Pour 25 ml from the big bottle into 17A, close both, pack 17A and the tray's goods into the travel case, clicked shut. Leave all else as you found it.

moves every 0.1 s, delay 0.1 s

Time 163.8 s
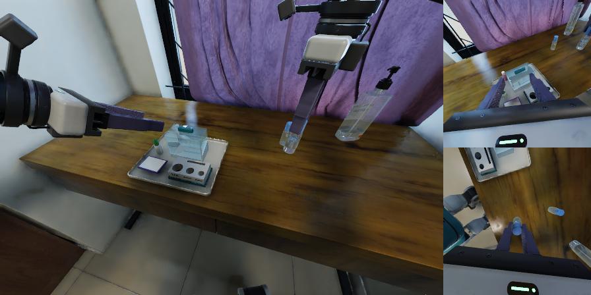C542 R542548319500600500563500578024e603504283 L454548328547558567582500443069e364528238 E494542

hold
hold
hold
hold
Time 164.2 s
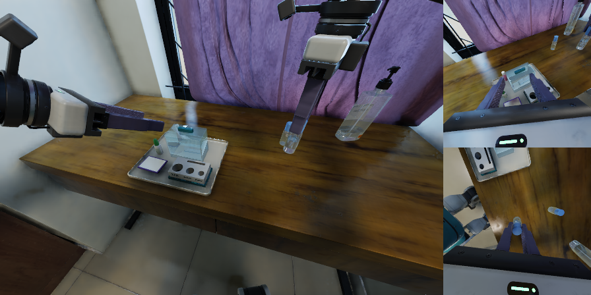C542 R542548319500600500563500578024e603504283 L454548328547558567582500443069e364528238 E494542

hold
hold
L497503502500503500494
L493507505500507500487
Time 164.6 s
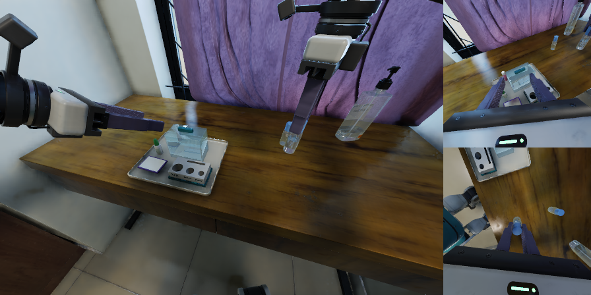C542 R542548319500600500563500578024e603504283 L454549328547558567582500442069e364528238 E494542

L487514510500513500500
L481520514500518500480
L477523517500522500500e501517507
Re500500500 L475523518501524501500e505521517
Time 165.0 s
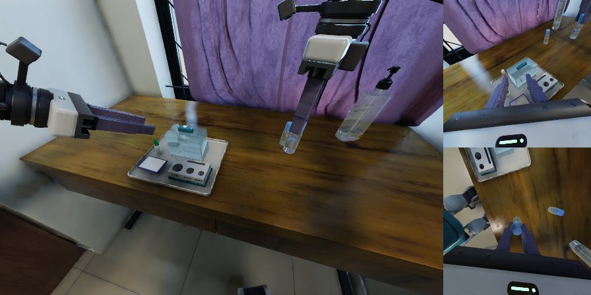C542 R542548319500600500563500578024e603504283 L446556333561558554567499426049e363532236 E494542

L476523516501523500500e508521523
L478522514501522500500e511515528
L482517511501517500500
L488510508501510500500
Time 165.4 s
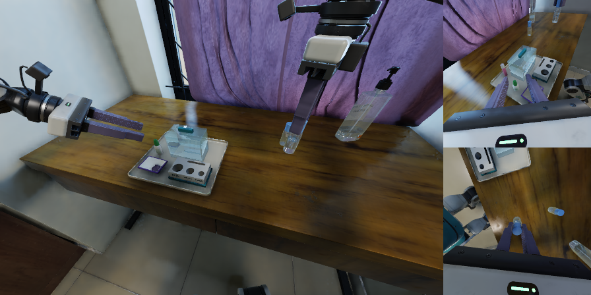C542 R542549319500600500563500578024e603504283 L436566340576557531538499407049e367540246 E494542

L494505504500505501500
hold
hold
hold
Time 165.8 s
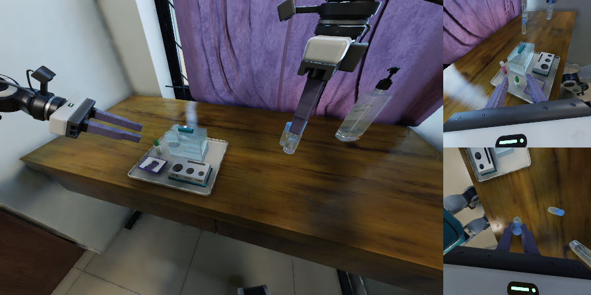C542 R542549319500600500563500578024e603504282 L434568341578557525531500405049e369542251 E494542

hold
hold
hold
hold
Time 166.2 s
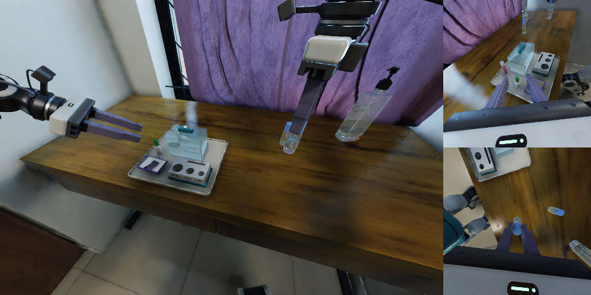C542 R542549319500600500563500578024e603504283 L434568341578558525531500405049e369542251 E494542

hold
hold
hold
hold
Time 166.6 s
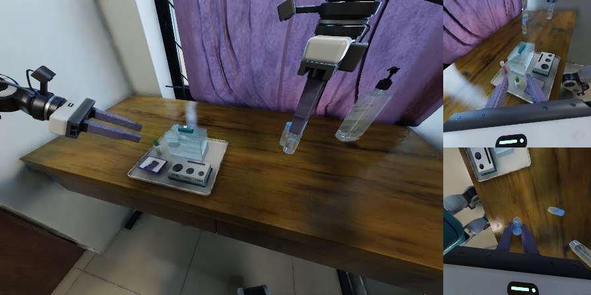C542 R542549319500600500563500578024e603504283 L434568341578558526531500405049e369542251 E494542

hold
hold
hold
hold
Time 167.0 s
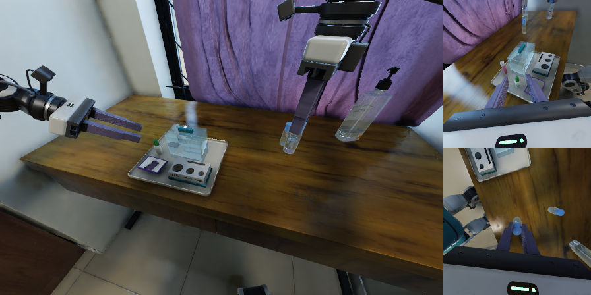C542 R542549319500600500563500578024e603504283 L434568341578558526531500405049e369542251 E494542

L502503501
L504506502
L508510503
L512514505
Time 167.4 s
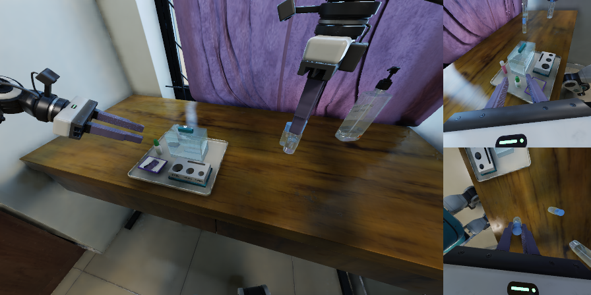C542 R542549319500600500563500578024e603504283 L435570342578558526532500405049e369542251 E494542

L514517506
L514518506
L513514505
L511511503
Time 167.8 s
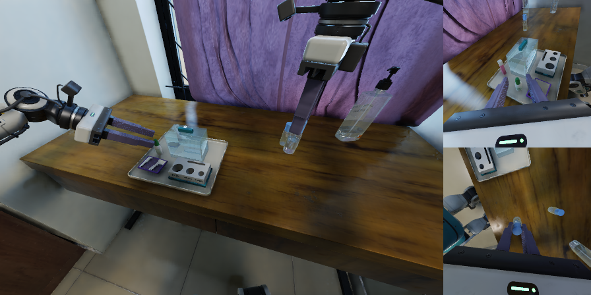C542 R542549319500600500563500578024e603504283 L442577344578558525531500405049e371545254 E494542

L507506502
L504503501
hold
hold
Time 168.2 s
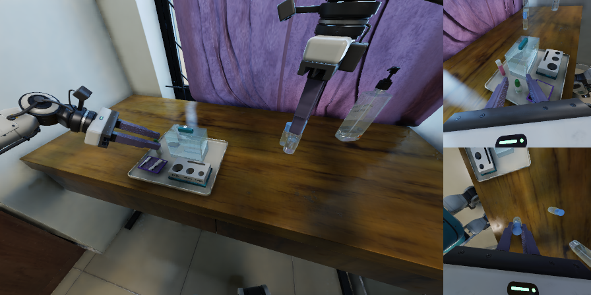C542 R542549319500600500563500578024e603504283 L444579345578558525531500405049e372546256 E494542

L500500501500500500461
hold
L500500500
hold
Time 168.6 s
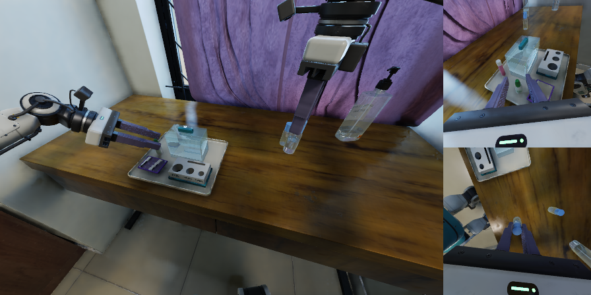C542 R542549319500600500563500578024e603504283 L444579345578558525531500405037e372546256 E494542

hold
hold
hold
L500500500500500500496
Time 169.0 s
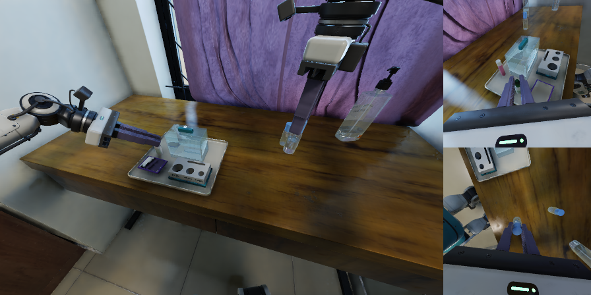C542 R542549319500600500563500578024e603504283 L444579345578558525531500405015e372546256 E494542

L500500500500500500505
hold
hold
hold
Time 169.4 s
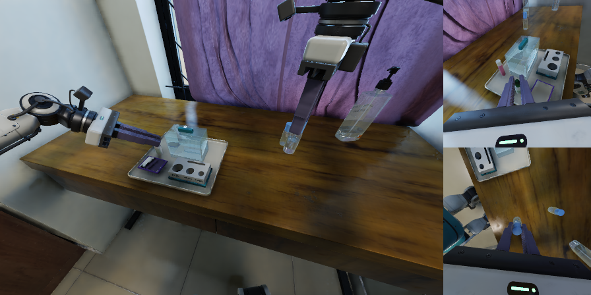C542 R542549319500600500563500578024e603504283 L444579345578558525531500405014e372546256 E494542

hold
hold
hold
hold
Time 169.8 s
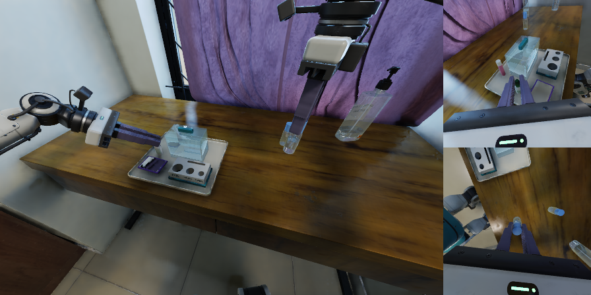C542 R542549319500600500563500578024e603504283 L444579345578558525531500405014e372546256 E494542

hold
hold
hold
hold
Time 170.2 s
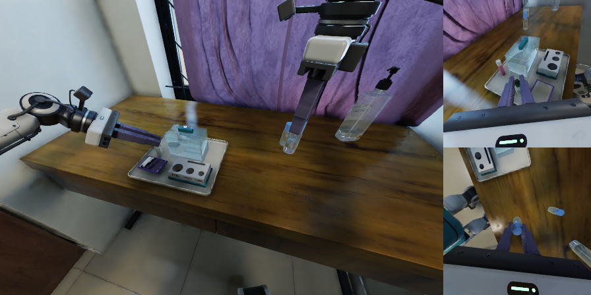C542 R542549319500600500563500578024e603504283 L444579345578558525531500405014e372546256 E494542

hold
hold
hold
hold
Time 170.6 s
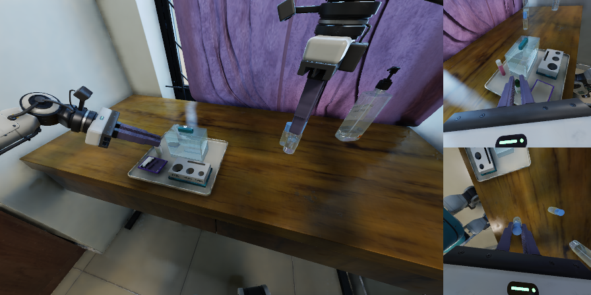C542 R542549319500600500563500578024e603504283 L444579345578558525531500405014e372546256 E494542

hold
hold
L500497500
L500492500
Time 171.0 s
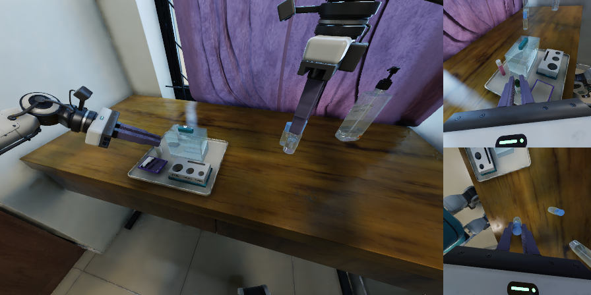C542 R542549319500600500563500578024e603504283 L444579345578558525531500405014e372546256 E494542

L501483499
L502474498500499500500
L505465496
L508459494500498500500
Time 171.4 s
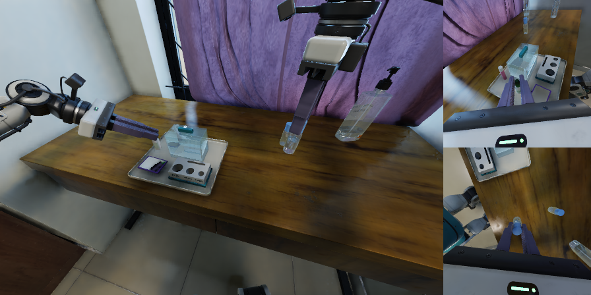C542 R542549319500600500563500578024e603504283 L445568344577558526532500405014e372542256 E494542

L512460491500497500500
L516466487500496500500e495485493
L521478482500494499500e494486488
L526491479501493499500e492492485
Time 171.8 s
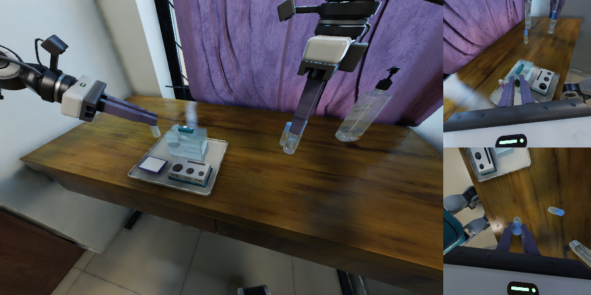C542 R542549319500600500563500578024e603504283 L451554340576558531538500407014e371537254 E494542

L530504476500492500500e492498485
L532513475500491500500
L532518475500491499500
L530521475499492499500
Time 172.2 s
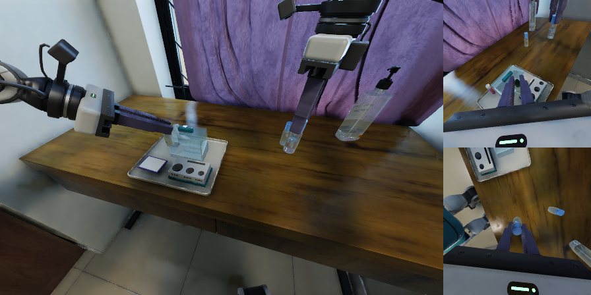C542 R542548319500600500563500578024e603504283 L465557329571558541550501413014e368535248 E494542

L526520478499493500500
L520519483500495500500
L512516490500497500500
L506513495
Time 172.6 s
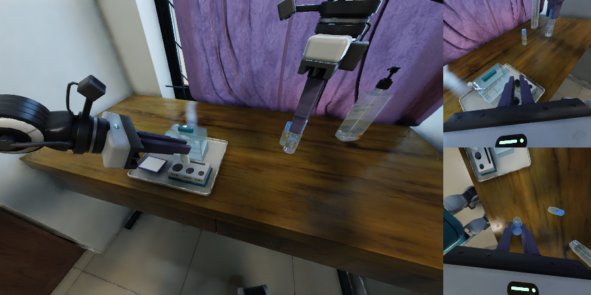C542 R542548319500600500563500578024e603504283 L475565321567557548558501418014e367535248 E494542

L502510498
L500506500
hold
L500500501500499500500
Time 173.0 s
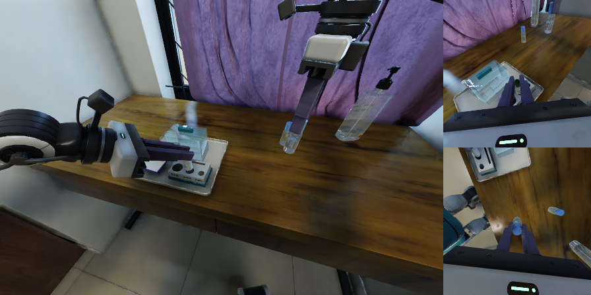C542 R542548319500600500563500578024e603504283 L476569320567557548558500419014e367536248 E494542

L500500500
hold
hold
hold
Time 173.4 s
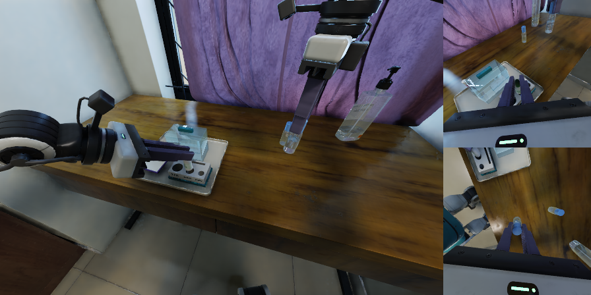C542 R542548319500600500563500578024e603504283 L476569320566557548559500419014e367536248 E494542

hold
hold
hold
hold
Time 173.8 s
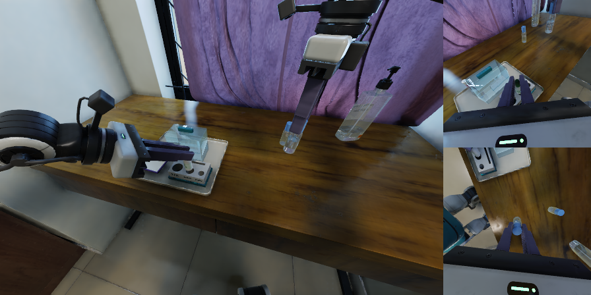C542 R542548319500600500563500578024e603504283 L476569320566557548559500419014e367536248 E494542

hold
hold
hold
hold
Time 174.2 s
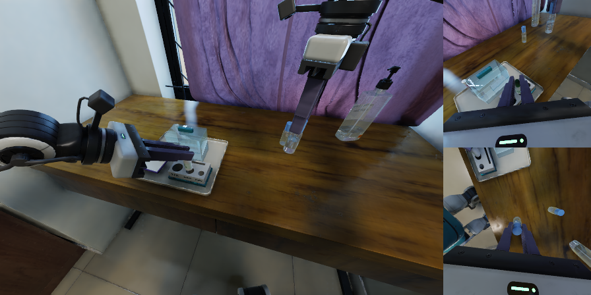C542 R542548319500600500563500578024e603504283 L476569320566557548559500419014e367536248 E494542

hold
hold
hold
hold
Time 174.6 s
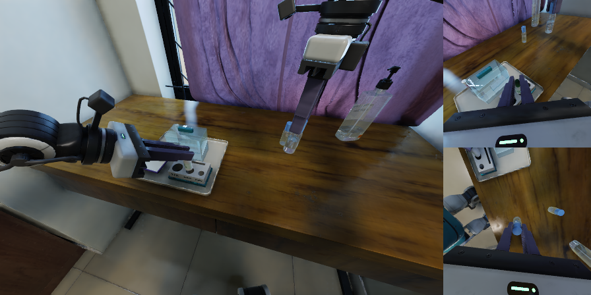C542 R542548319500600500563500578024e603504283 L476569320566557548559500419014e367536248 E494542

hold
L501500498
L502501497
L502503498
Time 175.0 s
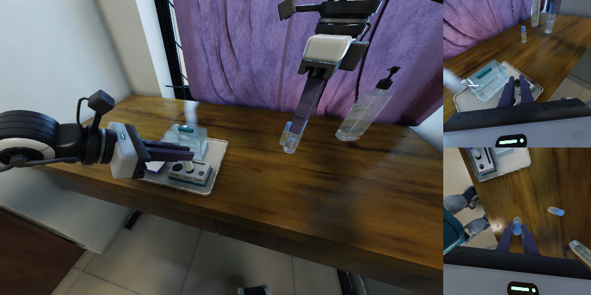C542 R542548319500600500563500578024e603504283 L476569319566557548559500419014e367536248 E494542

L501505499
L500505499
L500506499
L500506500
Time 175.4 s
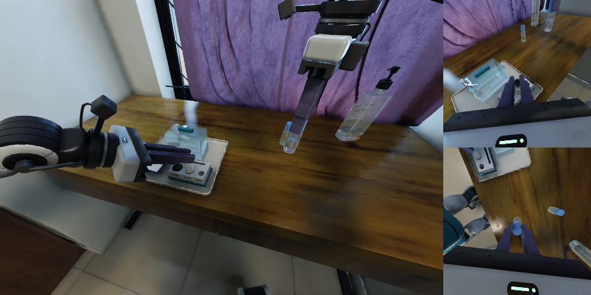C542 R542548319500600500563500578024e603504283 L477571319566557548559500419014e367537248 E494542

L500506500
L500506500
L500505500
L500505500
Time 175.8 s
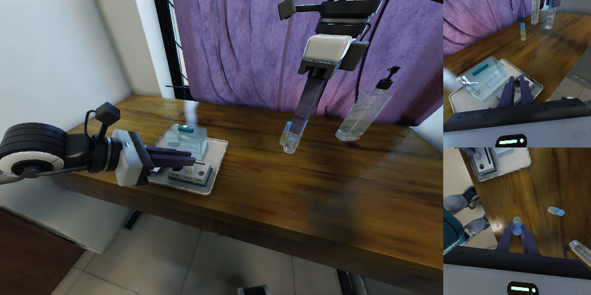C542 R542548319500600500563500578024e603504283 L477573319566557548559500419014e367538248 E494542

L500506500
L500506500
L500505500
L500505500
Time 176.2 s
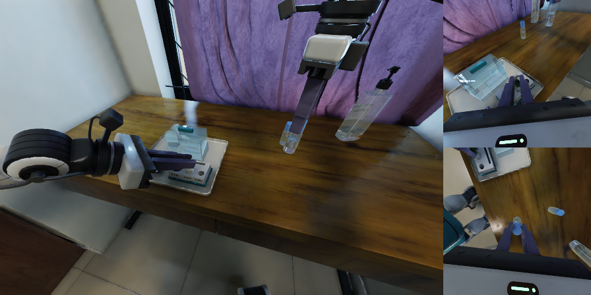C542 R542548319500600500563500578024e603504283 L477576319566557548559500419014e367539248 E494542

L500506500
L500505500
hold
hold
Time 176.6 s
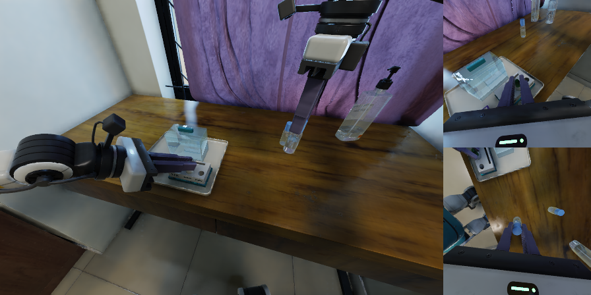C542 R542548319500600500563500578024e603504283 L477578319566557548559500419014e367540248 E494542

L500500500500500500512
hold
hold
hold
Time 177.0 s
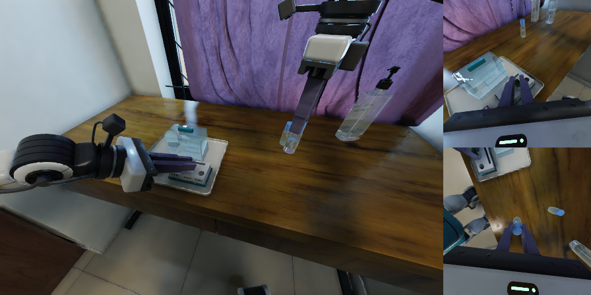C542 R542548319500600500563500578024e603504283 L477578319566557548559500419020e367540248 E494542

hold
hold
hold
hold
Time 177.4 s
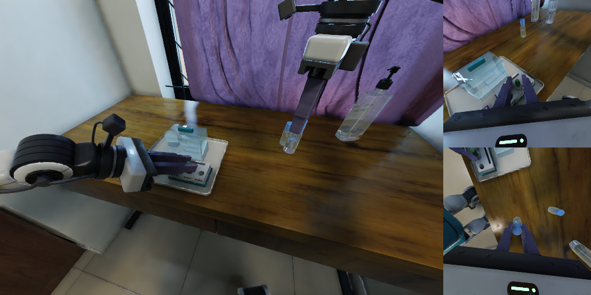C542 R542548319500600500563500578024e603504283 L477578319566557548559500419026e367540248 E494542

hold
hold
hold
hold
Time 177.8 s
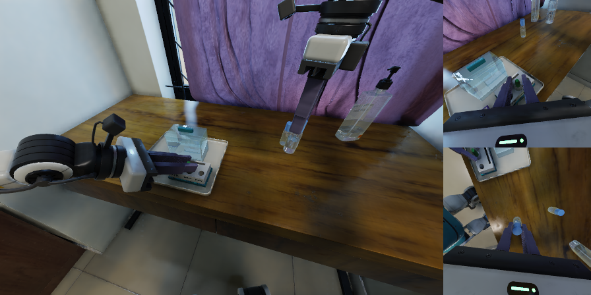C542 R542548319500600500563500578024e603504283 L477578319566557548559500419026e367540248 E494542

hold
L498497499
L496492498e497492495
L493484495
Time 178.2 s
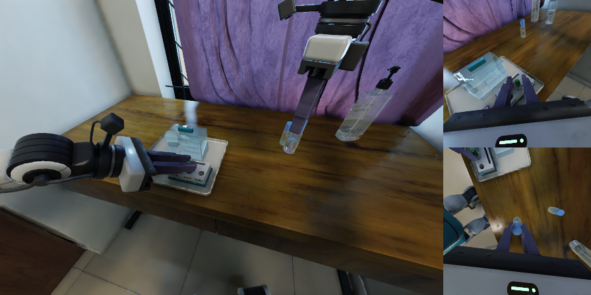C542 R542548319500600500563500578024e603504282 L476577319566557548559500419026e367540247 E494542

L490477493499500500504
L487473493497499498500
L486474494493497496509
L485482498486495492500
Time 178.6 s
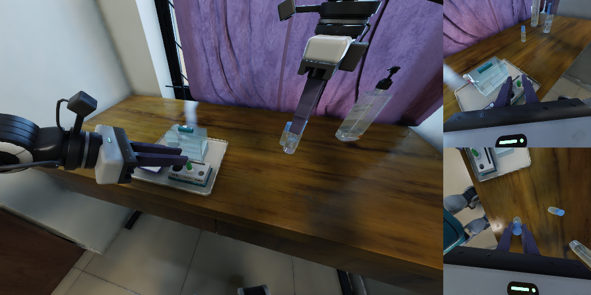C542 R542549319500600500563500578024e603504283 L471567316567558547560496420026e365536242 E494542

L484491502480493489514
L484500505475490488500
L485505507472488487505
L485507508470488488500
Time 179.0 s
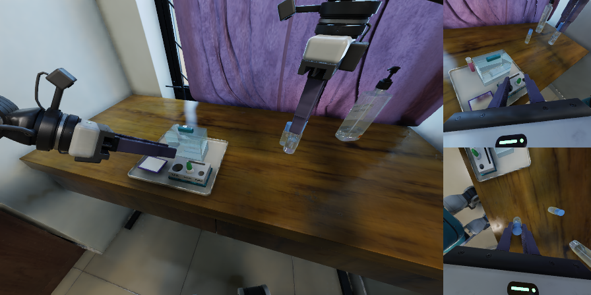C542 R542549319500600500563500578024e603504283 L463564317572560535566456440045e364535239 E494542

L484508508470488490505
L484508507470487492500
Re500500500 L483508507469487493505e504497511
L483508508469487494500e505496512
